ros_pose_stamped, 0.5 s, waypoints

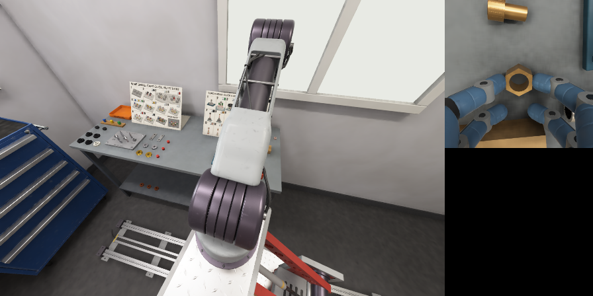R 254 -525 821, 0 -1 -100, 100 3 0, 25, tips 19 -20 146, 18 21 146, -18 17 147, -18 -21 146. Base. Camera 160 117 1518, 28 -63 -72, -91 -41 0
pose: {position: {x: 0.2542, y: -0.5254, z: 0.8209}, orientation: {x: 0.696, y: 0.718, z: -0.002, w: 0.003}}
gripper: {position: 0.0252}
thumb: {thumb_x: 0.0188, thumb_y: -0.0199, thumb_z: 0.1463}
index: {index_x: 0.0184, index_y: 0.0213, index_z: 0.1463}
middle: {middle_x: -0.0184, middle_y: 0.0173, middle_z: 0.1466}
ring: {ring_x: -0.0184, ring_y: -0.0213, ring_z: 0.1462}
base: {forward: 0.0000, left: 0.0000, turn_left: 0.000}

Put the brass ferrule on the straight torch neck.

pose: {position: {x: 0.2540, y: -0.5257, z: 0.8204}, orientation: {x: 0.691, y: 0.723, z: -0.003, w: 0.004}}
gripper: {position: 0.0272}
thumb: {thumb_x: 0.0188, thumb_y: -0.0212, thumb_z: 0.1462}
middle: {middle_x: -0.0184, middle_y: 0.0079, middle_z: 0.1467}
ring: {ring_x: -0.0184, ring_y: -0.0138, ring_z: 0.1462}
base: {forward: 0.0001, left: 0.0000, turn_left: 0.000}
